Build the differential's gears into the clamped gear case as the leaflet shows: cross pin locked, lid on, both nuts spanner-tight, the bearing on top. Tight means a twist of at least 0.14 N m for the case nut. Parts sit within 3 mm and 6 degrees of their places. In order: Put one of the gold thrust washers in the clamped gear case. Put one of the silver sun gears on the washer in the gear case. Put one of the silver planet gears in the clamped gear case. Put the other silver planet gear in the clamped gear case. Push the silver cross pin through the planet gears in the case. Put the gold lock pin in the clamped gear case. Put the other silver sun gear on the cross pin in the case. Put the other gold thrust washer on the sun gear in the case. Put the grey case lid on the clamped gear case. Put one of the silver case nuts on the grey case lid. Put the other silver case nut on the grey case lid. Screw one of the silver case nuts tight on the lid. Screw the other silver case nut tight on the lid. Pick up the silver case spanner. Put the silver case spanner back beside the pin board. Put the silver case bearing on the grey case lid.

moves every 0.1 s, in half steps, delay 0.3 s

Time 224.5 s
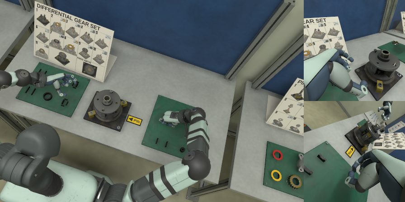C564 R546770352500600501404500528003t515527590i515549591m505537555r492535549e554685287 L438750380566567465453500412039t512496597i513425598m506464562r492466555e337712333

R392470517501472502500
R392472517501472502500e466492537
R391472515500472500500
R393476514500474500500
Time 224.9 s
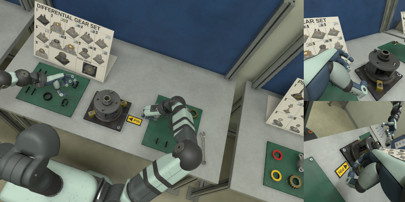C564 R523764355500600500400500508003t515527590i515549591m505537555r492535549e546680294 L438750380566567465453500412039t512496597i513425598m506464562r492466555e337712333

R392482517501472502500
R394492516501472502500
R392502517500472500500
R403508513500476500500
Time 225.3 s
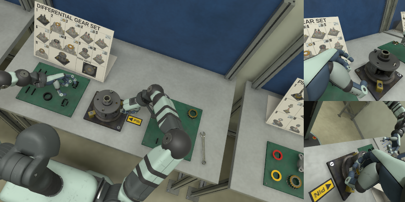C564 R497758359500600500401500485003t515527590i515549591m505537555r492535549e536679302 L438750380566567465453501412039t512496597i513425598m506464562r492466555e337712333

R423510511501480502500
R453506505501488502500
R483502499
hold
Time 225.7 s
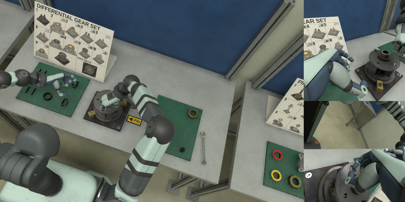C564 R477759362500600500405500469003t515527590i515549591m505537555r492535549e524681313 L438750380566566465453500412039t512496597i513425598m506464562r492466555e337712333

hold
hold
Rt500503499i500496498m500501499r500501499
hold
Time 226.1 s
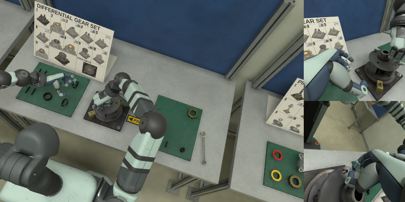C564 R473760363500600500406500465003t515527590i515549591m505537555r492535549e523682314 L438750380566567465453501412039t512496597i513425598m506464562r492466555e337712333

R503498497
hold
R503500497
R503500497500498500500
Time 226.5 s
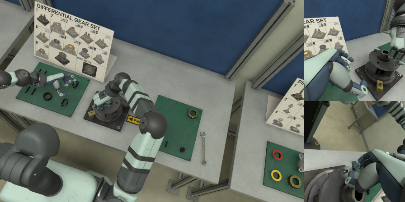C564 R473760363500600500406500466003t515527590i515549591m505537554r492536548e523682314 L438750380566566465453501412039t512496597i513425598m506464562r492466555e337712333

hold
hold
R501504496
R500508494
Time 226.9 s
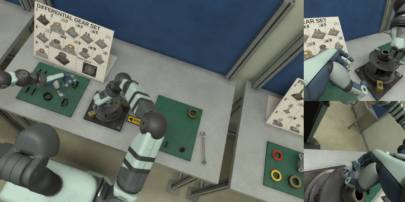C564 R474760363500600500406500465003t515527590i515549591m505537554r492536548e523682314 L438750380566566465453501412039t512496597i513425598m506464562r492466555e337712333

R500510494
R501508496502500499500
R501508497
R501508497
